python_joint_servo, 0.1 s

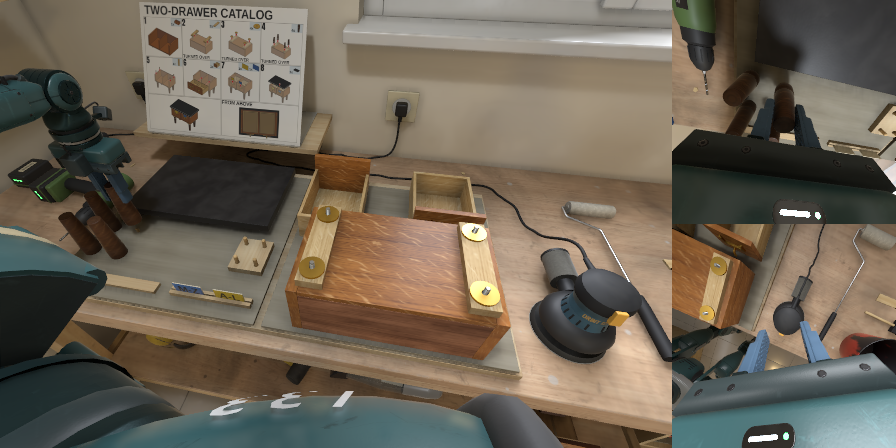R joints 106 49 -90 88 104 -85 -12, 534 -225 311, 18 24 -95, 79 -61 -1, 44. L joints 75 90 -83 73 93 -82 -2, 346 648 135, 0 0 -100, 26 -96 0, 27. Torso joints 491. Base. Head 26 45. Camera 102 36 541, 63 31 -71, 44 -90 0
right.servo_j([1.842, 0.855, -1.572, 1.541, 1.812, -1.484, -0.202])
right.gripper.move(0.044)
left.servo_j([1.307, 1.573, -1.450, 1.269, 1.614, -1.435, -0.039])
left.gripper.move(0.027)
torso.move(0.491)
base.move(0.000, 0.000, 0.000)
head.move(0.455, 0.787)

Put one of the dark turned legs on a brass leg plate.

left.servo_j([1.346, 1.587, -1.392, 1.370, 1.584, -1.529, 0.051])
left.gripper.move(0.000)
